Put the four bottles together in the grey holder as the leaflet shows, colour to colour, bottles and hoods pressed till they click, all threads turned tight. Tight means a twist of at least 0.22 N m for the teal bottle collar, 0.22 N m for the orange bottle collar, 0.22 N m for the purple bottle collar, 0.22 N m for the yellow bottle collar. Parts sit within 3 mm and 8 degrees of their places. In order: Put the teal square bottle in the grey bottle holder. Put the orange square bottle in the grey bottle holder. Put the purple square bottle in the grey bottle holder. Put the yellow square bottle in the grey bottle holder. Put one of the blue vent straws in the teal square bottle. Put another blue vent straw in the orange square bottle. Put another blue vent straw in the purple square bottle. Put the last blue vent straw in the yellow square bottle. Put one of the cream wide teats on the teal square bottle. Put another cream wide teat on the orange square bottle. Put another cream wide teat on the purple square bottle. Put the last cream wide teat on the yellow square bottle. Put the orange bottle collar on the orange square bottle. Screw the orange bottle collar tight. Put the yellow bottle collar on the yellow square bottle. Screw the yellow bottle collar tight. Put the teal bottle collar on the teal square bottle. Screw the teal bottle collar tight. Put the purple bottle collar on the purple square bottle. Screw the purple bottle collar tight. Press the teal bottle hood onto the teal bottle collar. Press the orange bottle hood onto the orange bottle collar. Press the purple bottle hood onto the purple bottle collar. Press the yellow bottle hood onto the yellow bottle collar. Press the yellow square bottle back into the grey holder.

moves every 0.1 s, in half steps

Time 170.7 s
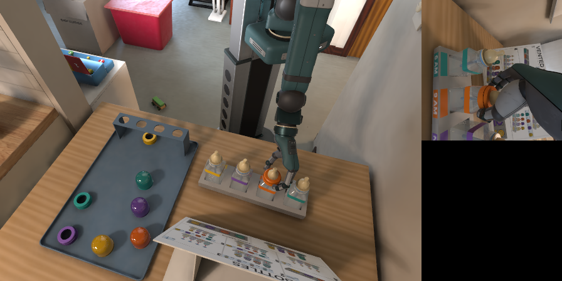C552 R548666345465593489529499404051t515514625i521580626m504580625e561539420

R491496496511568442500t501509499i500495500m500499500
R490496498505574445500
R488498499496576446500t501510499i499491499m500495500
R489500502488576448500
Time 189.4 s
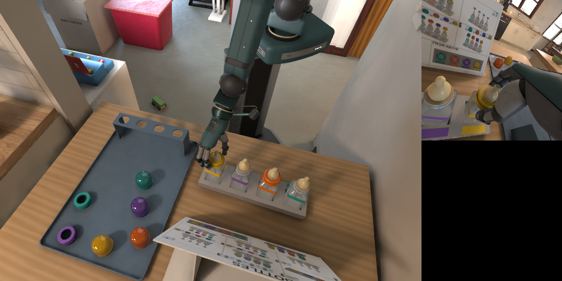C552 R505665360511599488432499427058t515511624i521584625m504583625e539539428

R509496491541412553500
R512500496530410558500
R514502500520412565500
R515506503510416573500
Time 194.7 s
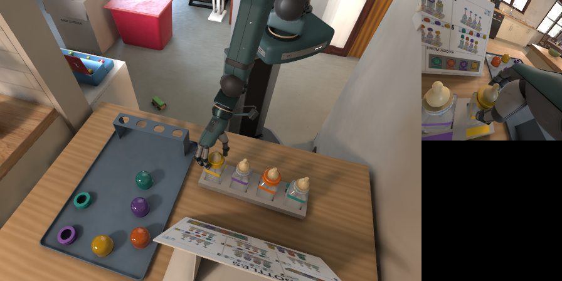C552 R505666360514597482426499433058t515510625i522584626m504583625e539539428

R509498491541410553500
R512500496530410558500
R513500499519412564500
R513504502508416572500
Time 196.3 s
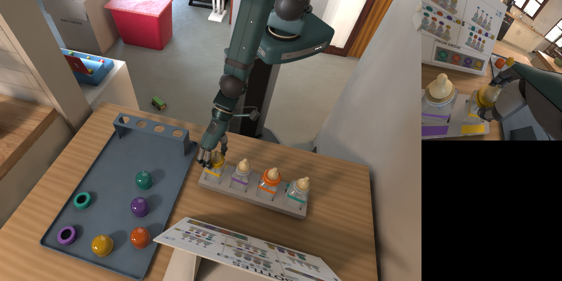C552 R505666360516596478422499437048t514516624i521579626m504579625e539539428

R497506515440568463500t501505500i500497500m500498500
R499506512447548475500t501500500i500500499m500500499
Rt500498500i500502500m500503500
R500498500509492504500t500496500i500504500m500504500
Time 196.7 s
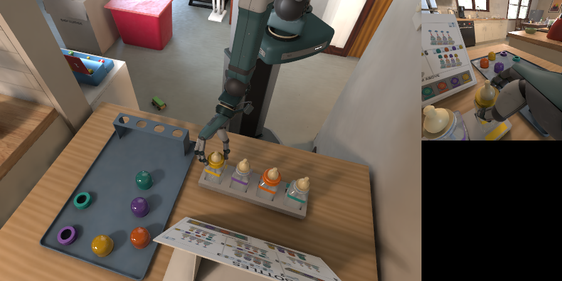C552 R505666360519578440405500470051t514515625i521581625m504580625e536543425

R501494491542464520500t500497500i500503500
R502494487560438532500i500501500m500501500
R502494487561422542500t500498500
R505496489552414548500t501498500
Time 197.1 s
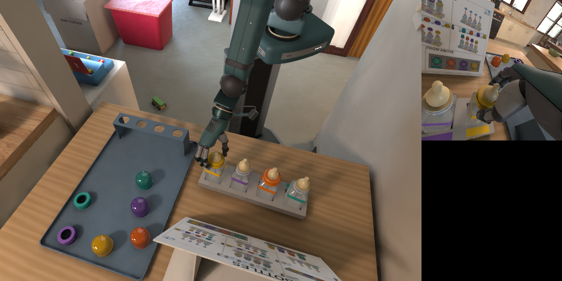C552 R505666360514597482426499433056t514512625i521583626m503583625e539539428

R510496492541410553500m501500500
R512498496530410558500
R513502499520412565500m500501500
R513506502508416572500
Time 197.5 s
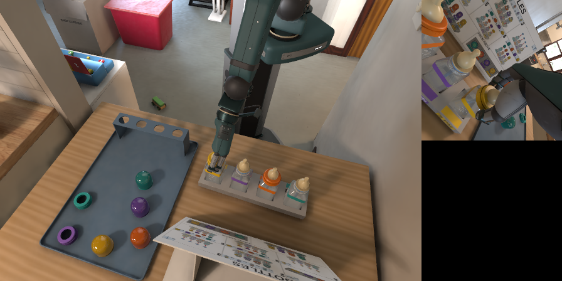C552 R506666360472596503485499401058t515511625i521583626m504583625e542539427

R514506505501430569500t500502500i500499500m500499500
R511506505496450558500t500507500i500496500m500498500
R502504504495478528500t500505500i500495500m500495501
R497500500501510488500t500501500i500499500m500499500
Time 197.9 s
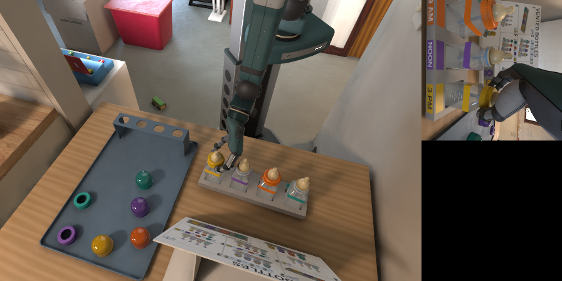C552 R506666360439578485523500403051t515515625i521581626m504581625e543541424

R492496494505538455500t500503500i500497500m500499500
R489496495503562433500t500508499i499495499m500498499
R488496496494578428500t501510498i499494499
R487496498485586431500t501508499m500497500
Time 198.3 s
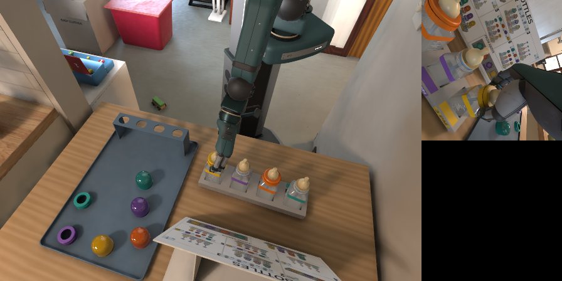C552 R506666359477597503480499402049t515516624i521580625m504580625e542539426

R489496502475590438500t501510499i500492499m500495500
R490498508464590443500
R492500511454588451500t502510499
R495504514442584454500t502509499m500497499
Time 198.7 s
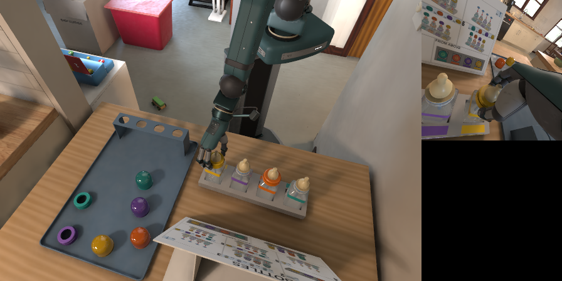C552 R505666360516596479422499437048t514516624i522579625m504579625e539539428

R498506513440568463500t501504500i499497500m500498500
R499506512447548475500t499500500i499500500m500500501
R500504510461528485500t500498500i500502500m500502500
R501502506482512495500t500496500i500504500m500504500
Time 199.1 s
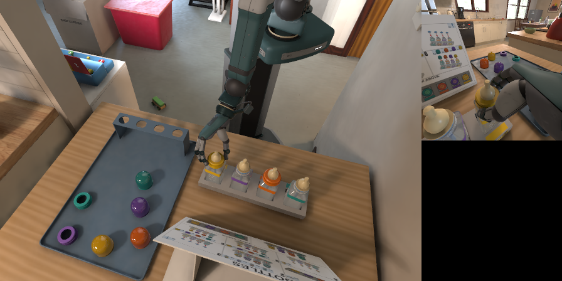C552 R505666360519576438404500472051t514515624i521581625m503580626e536544425

hold
Rt500496500
Ri499500500
R500500497512492504500t501499500
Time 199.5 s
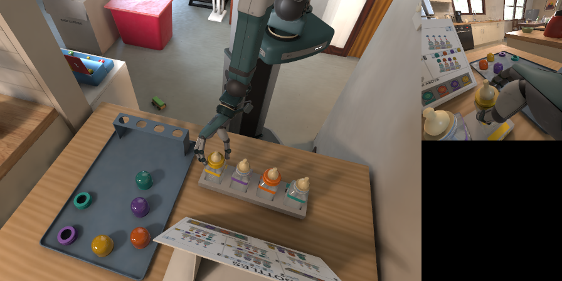C552 R505666360518575437404500472058t514511624i521584625m503583625e535545424

R499496494529480511500m501500500
R500492490547462520500t501500500
R502492487559440531500
R504494488561422542500
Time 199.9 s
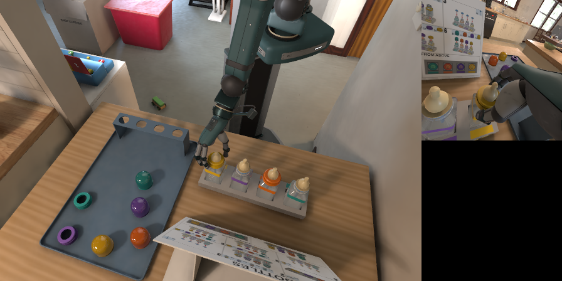C552 R505666360517596476420499439058t515511624i521583625m504583625e538540428

R507496490552414548500
R509496491539412552500
R511498495530410558500
R513502499520410565500
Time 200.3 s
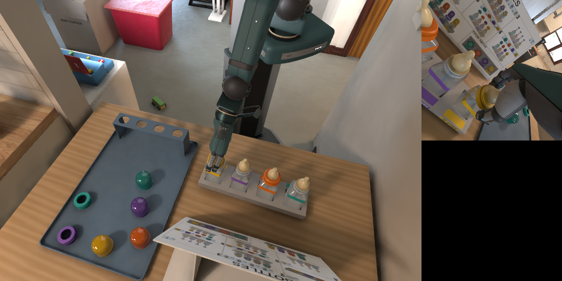C552 R505666359479598504477499403058t515511624i521583625m504583625e541539427

R515506503508416572500
R514506505501430569500t500502500i500499500m500499500
R509506504494450557500t500507500i500496500m500498500
R503504502495478528500t500505500i501495500m500495500
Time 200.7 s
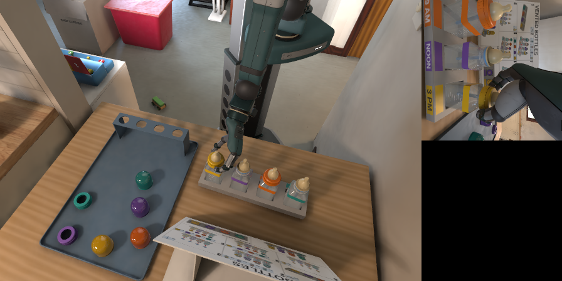C552 R506666360439578486523500403052t515514625i521581625m504582625e543541424

R497500500504508488500t500501500i500499500m500499500
R491496496505538455500t500504500i500498500m500499500
R489496495503562433500t501508499i500495499m500498499
R488496496494578428500t501510498i500493499m500497499
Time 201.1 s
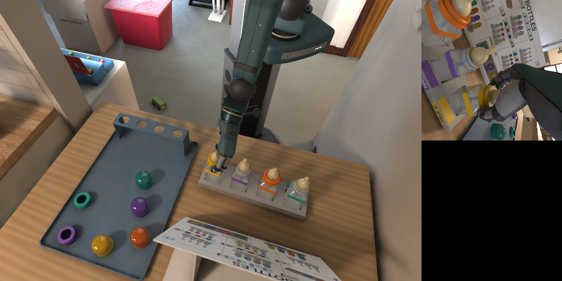C552 R506666359470595502489499401049t515516624i521580625m504580625e542539426

R487496498485586431500t501508499
R489496502475590438500t501510499i499492500m500496500
R490498508463590445500m500496500
R492500511452588450500t502510499
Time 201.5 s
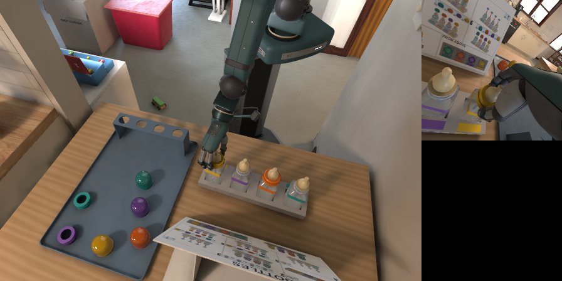C552 R505666360513598485428499431048t514516624i521579626m504579625e540539428

R495504514442584454500
R498506513439570462500t501505500i500497500m500498500
R499506512447548475500t499500500i500500499m501500500
Rt500498500i500502500m500502500
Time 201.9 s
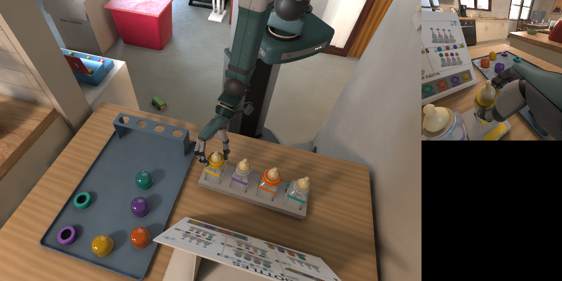C552 R505667360519578441405500469050t514515624i521581626m505580625e536543425

R500498500512492504500t500496500i500504500m500504500
R501494491542464520500m500504500
R502492487558440533500m500502500
R504494488559424541500t501498500
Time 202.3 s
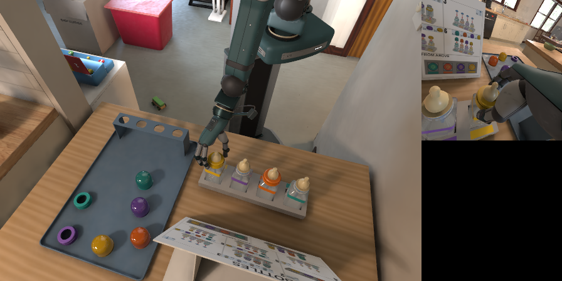C552 R505666360517595475420498440057t514512624i521584626m504584625e538540427

R505496489553414547500
R509496491541410553500
R512498496530408558500i500499500
R513502499520412565500
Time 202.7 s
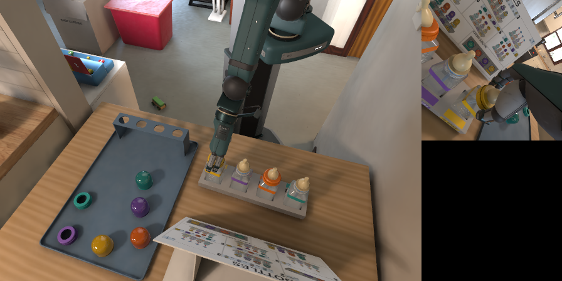C552 R506666359479598504477499403058t515511624i521584626m504584625e541539427

R513506502508416572500
R514508505501430569500t500502500
R511506505496450558500t500506500i500497500m500498500
Rt500505500i500496499m500495500
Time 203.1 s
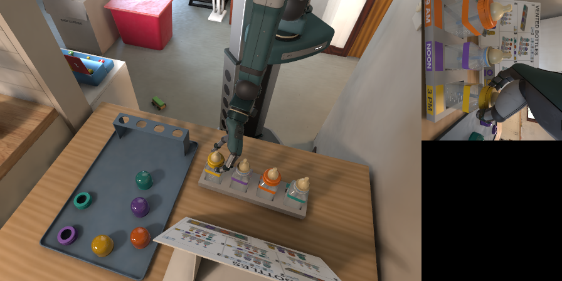C552 R506666360439578486523500403053t515514624i521582626m504583625e543541424

R497500500501510488500i500496499
R491496496505538455500i500499500m499500500
R489496495503562433500t501506499i500497500m500501500
R488496496494578428500t501510499i499494500m500499500
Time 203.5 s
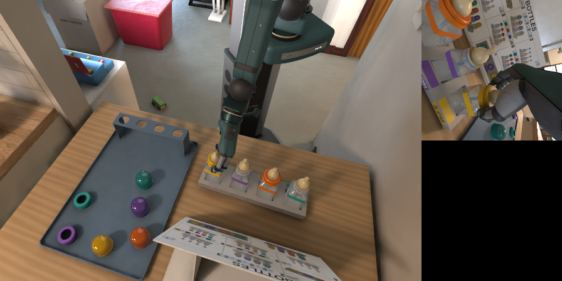C552 R506667360470595502489499401050t515516624i522580625m504581625e542539426

R487496498485586431500
R489496502475590438500t501510499i499492499m500496499
R488498506463590445500i500491499m500496499
R490500510452588450500
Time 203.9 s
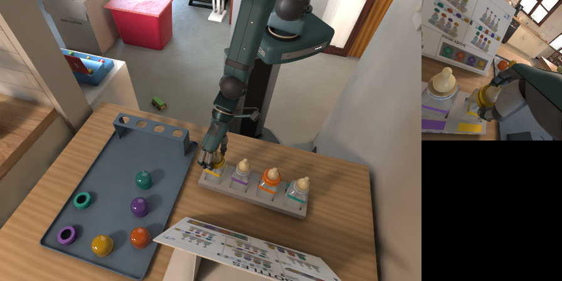C552 R505667359513598485428499431048t514517624i522579625m504579625e539539427

R494504513442584454500i499492499m500497500
R497506515440568463500t501505499i499496499m500499500
R498506513447548475500t500501500i500501500m500501500
R500504510461528485500t500498500i500502500m500502500
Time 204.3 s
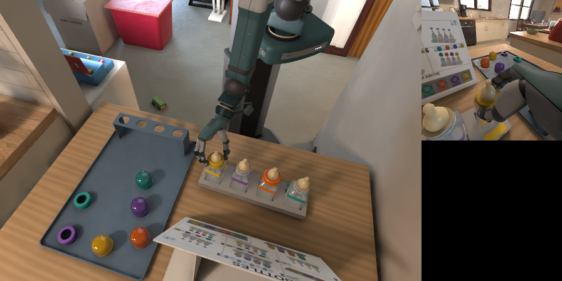C552 R505667360519578440405500470050t515515624i522581625m504580625e536543425

R501500506483512493500t500496500i500504500m500504500
R499500502m500504500
Rt500496500m500501500
hold
hold
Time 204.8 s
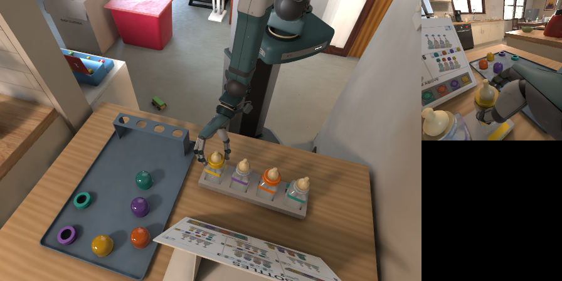C552 R505667360518575436404500473058t514511624i522584625m504583625e535545424

R501498496517488507500
R500494493536472515500t501500500i499500500m500500501
R501492488552454524500
R502492487559436534500
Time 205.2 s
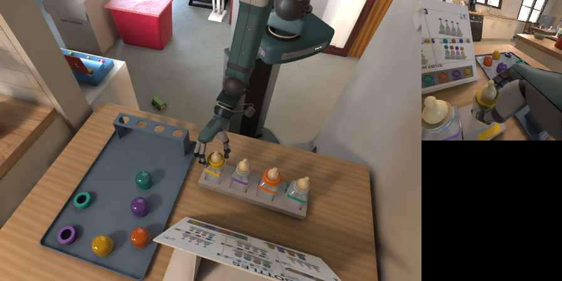C552 R505667360520589460411499454058t515511624i521584625m504583625e538541427

R504494488555426541500
R507496490547420545500
R509498494536418550500
R511500498528416554500
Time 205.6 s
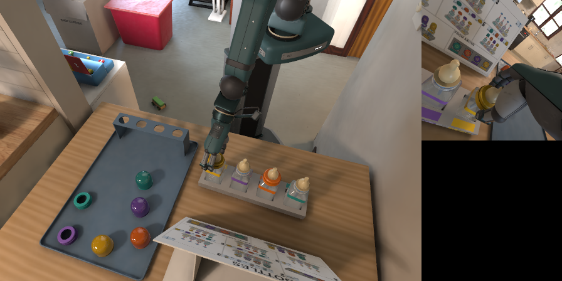C552 R505666360497600501453499412058t515511624i521584625m504583626e540539427

R513502499519418560500
R513502499510424563500t500501500
R510504502504442554500t500505500i500497500m500498499
R508504503500462539500i500495500m500495500
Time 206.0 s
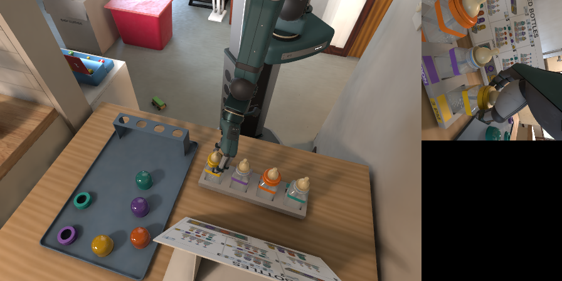C552 R506666359454589496508500400056t515512624i521583625m504583625e543539426

R502502501499492509500i500495500
R496500499500522478500t500502500i500499500m500499500
R491498499500546454500t500506500i500497500
R490496498496564443500t501510499i500495500m500498499
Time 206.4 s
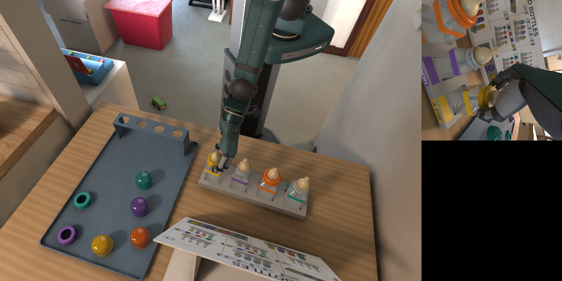C552 R506666360464593501496499400050t515515624i521580625m504581625e542539426

R488496499488572443500i500494499m500497499
R489498502482574449500t501510499i500492499m500494499
R491500503474574453500
R491500506468576455500
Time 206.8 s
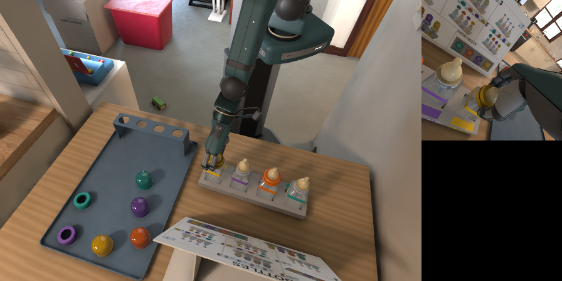C552 R505666359504600496443499418048t515517624i522579625m504579625e540539427

R493502510460574460500t501509499m501497500
R495502511455568464500t501506499i499496500m501498500
R498502510458552473500t500502500i500499500m500499500
R499504509467536482500t500499500i500501500m499501500
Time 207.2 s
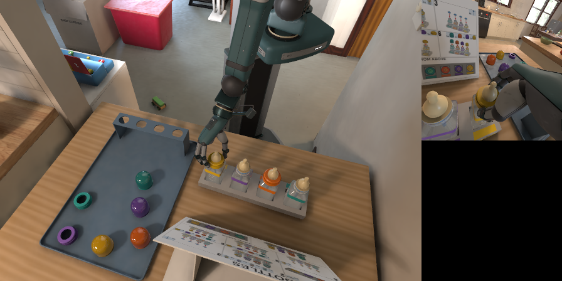C552 R505666360520589459411500455049t515515624i522580626m504579625e538541427

R501502506481518489500t500497500i500503500m499503500
R500500503t500496500i500504500m500504500
hold
R499500502500500500500t500497500i500501500m500501500
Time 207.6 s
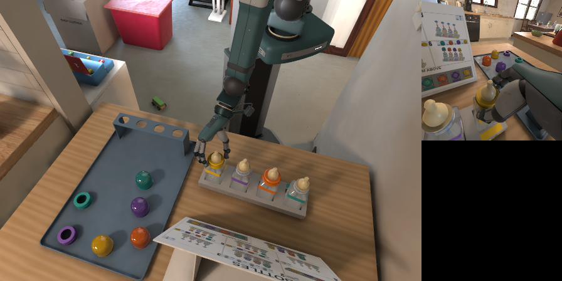C552 R505666360520584450407500462056t514512625i522584626m503583625e537542426

R498500499502498501500
R500500497514486508500m501500500
R500498493529472515500
R502496490541452526500t501500500i499500500
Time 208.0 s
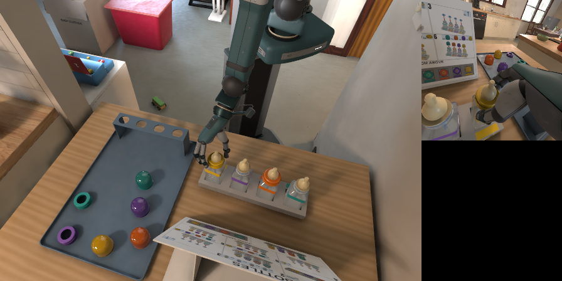C552 R505667360520590462412500453058t514510625i522584626m504583625e538541427

R504496488546436535500
R507496490543428540500
R507498493536426542500
R506498495525438537500t500505500i500497500m500499500
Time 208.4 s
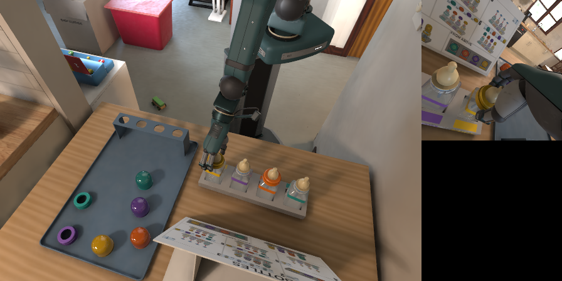C552 R505667359501600499448500414058t515510625i521584626m504583625e540539427

R505500496515456528500i500495500m500496501
R506500499507476515500
Rt500504500i500495500m500495500
Rt500502500i500498500m500499500
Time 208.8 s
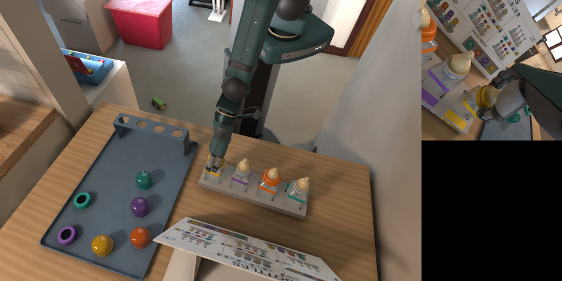C552 R505666359487599505467500405050t515514625i521580626m504579626e541539427

Rt500508499i500494499m500498499
Rt501515498i500490499m500496499
Rt501517497i500489498m500495498
Rt501518497i500487498m500493499
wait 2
R498500499496514492500
R497500500493528483500
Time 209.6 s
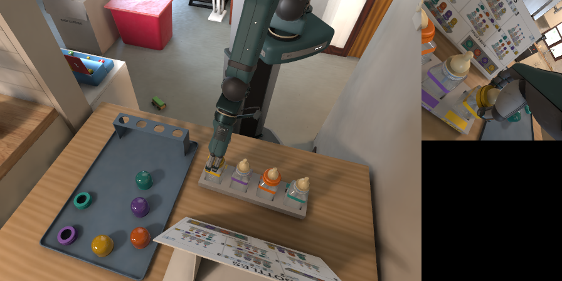C552 R505667359490599504463500407047t515516624i522578625m504578625e541539427

R496500502490532479500
R496502502488534479500
R496500502487534481500
R496500502487530484500
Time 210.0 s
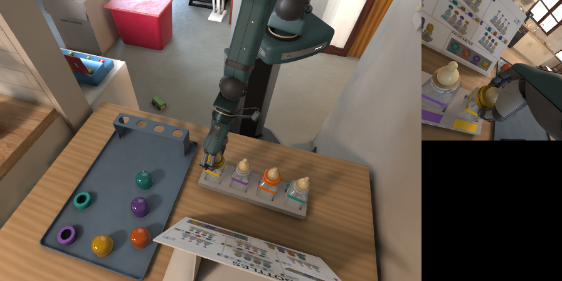C552 R505667359506600496441500419047t514516624i522578625m504578625e540540427

R498500503492518490500t504517497
R499500502
hold
hold
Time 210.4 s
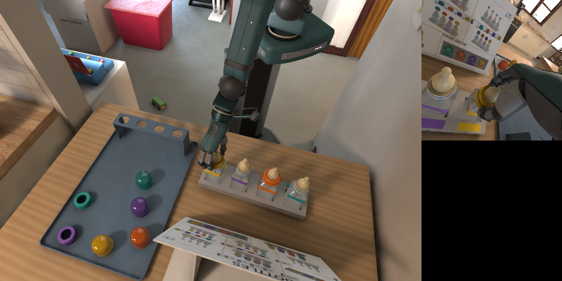C552 R505667359510599492435500424047t514516624i522578625m504578625e539540427

R499500502491516491500
R498500503484530484500
R498502503480532483500
R499502504481530485500
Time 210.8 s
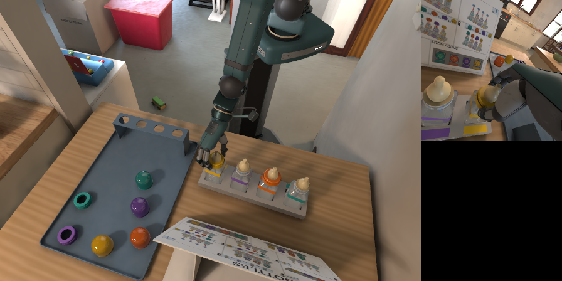C552 R505667359516597480423500436047t514516624i522578625m504578625e539540427

R499500504488518489500t505518497i498488498
hold
R499500502
Rt507518497
Rt506513498i499491499m500495499
Rt502505500i500497500m500498500
Rt500499500i500501500m500501500
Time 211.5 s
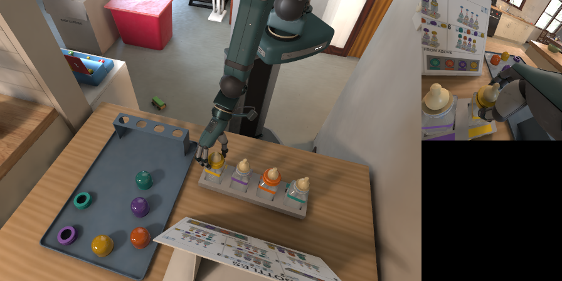C552 R505667359519595474418500443049t513515624i522580626m504579625e538540427

Rt500497500i500503500m500503500
Rt500495500i500505500m500505500
Rt501494500i499505500m500505500
Rt501496500i499502500m500502500
Rt501499500
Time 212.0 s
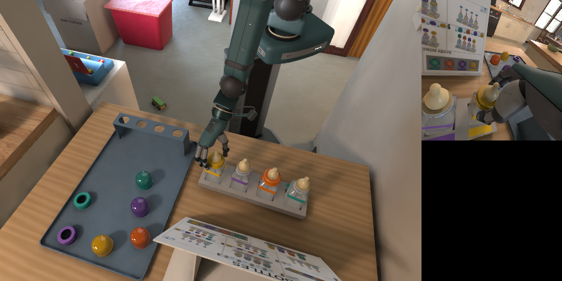C552 R505667360519595474418500443060t514510624i521585626m504584625e538540427

R500500500502498501500t501500500i500499500
R501500498510484510500
R502498494521466519500
R506498492530444531500
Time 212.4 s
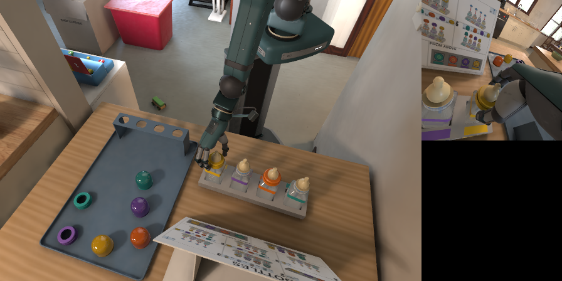C552 R505667359515598483426500433059t515510624i521584626m504584625e539540427

R507498493533428540500t501501500
R506498495525436537500t501505500i500498500m500498500
R505498496514454529500i500496500m500495500
R506498499507474517500t500505500i500495500
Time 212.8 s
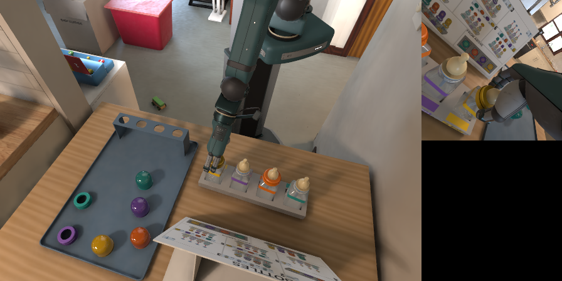C552 R505666359490599504464500407054t515513624i521582626m504581625e541540427

Rt500499500i500495500m500495500
R500500500i500495500m500496500
Rt500506499i500497499m500499499
Rt500513499i500493499m500497499
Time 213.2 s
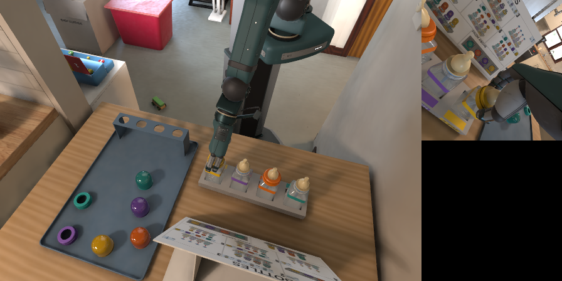C552 R505666359487599504467500405050t516513624i521578626m504578625e541539427

Rt501518498i499490499m500495499
Ri499489499
Rt501517497i499487498m500492499
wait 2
R497500500497514491500
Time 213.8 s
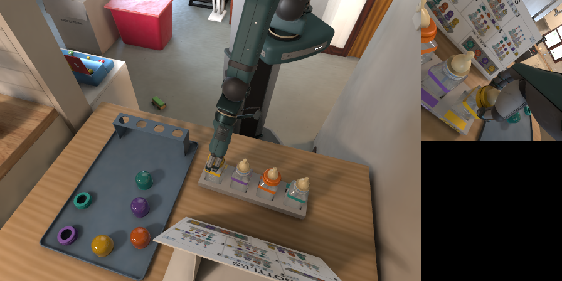C552 R505666359488599504466500406047t515515624i521577625m503577625e541539427

R496502502493528483500
R495502504490534479500
R495500504488534479500
R495500504487534481500
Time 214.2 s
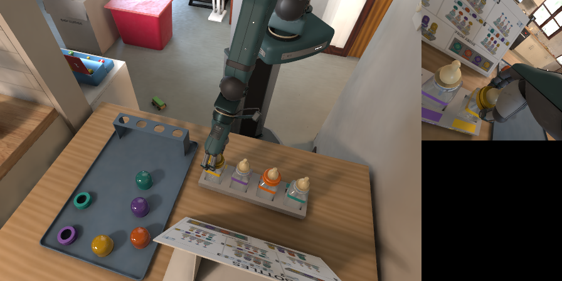C552 R506667359504600497444500417047t510516624i522577625m503578625e540540427

R494502505488532482500t508518497i499489498
R494502505494520488500
R495500504498508496500t510517498
hold
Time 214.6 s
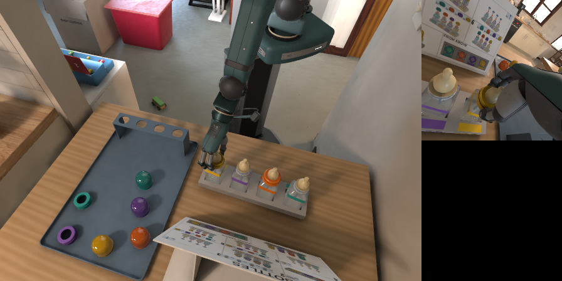C552 R505667359510599492435500424046t511516624i523577625m503578625e540540427

hold
R497500505495512494500t510517497i498489498
R497500505490520490500
R495502507488522489500
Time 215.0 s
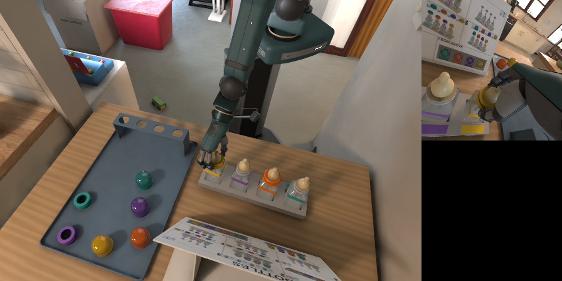C552 R505667359514598486429500430046t513516624i523577625m503578625e539540427

R495502507488522489500
R495500507493516493500
R495500507498508496500
Rt510517498i497488498
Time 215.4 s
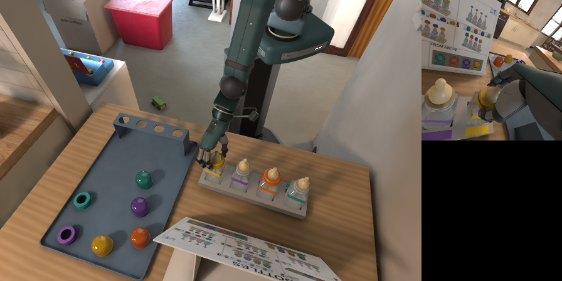C552 R506667359516597480423500436047t513516624i522577626m503579625e539540427

hold
Rt508513499i498491499m500494499
Rt503504500i500497500m500498500
Rt500499500i500501500m500501500
R495502504t500497500i500503500m500503500
Rt500495500i500504500m500505500
Rt501495500i499505500
